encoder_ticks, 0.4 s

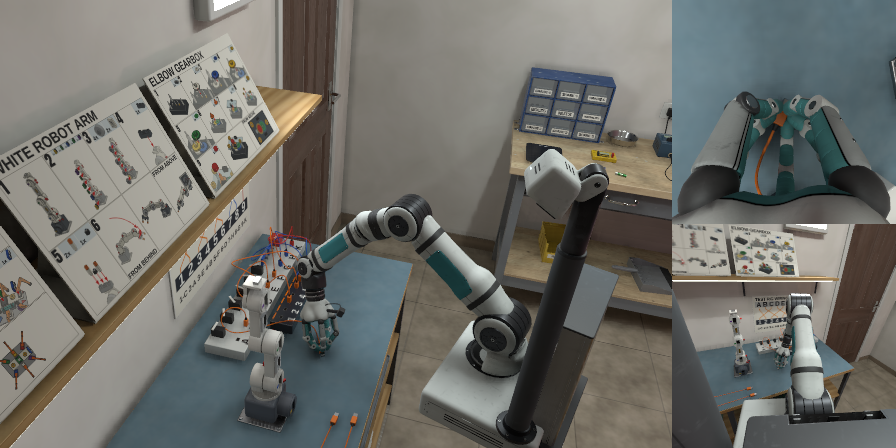R joints 1 49 91 17 64 -41, 553 59 25, -36 27 -89, 84 51 -19, 14, tips 0 -15 145, 11 -4 145, 7 10 145, -6 17 147, -14 -9 146. Torso joints 622. Base. Camera -153 1164 1289, 44 -72 -53, -84 -55 5
2059,2602,3082,2244,2775,1587,14,0,-15,145,11,-4,145,7,10,145,-6,17,147,-14,-9,146,622,0,0,2048

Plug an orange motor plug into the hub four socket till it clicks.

2059,2566,3091,2240,2800,1596,0,0,-14,145,10,-4,144,6,9,144,-6,8,144,-10,-3,144,622,0,0,2048
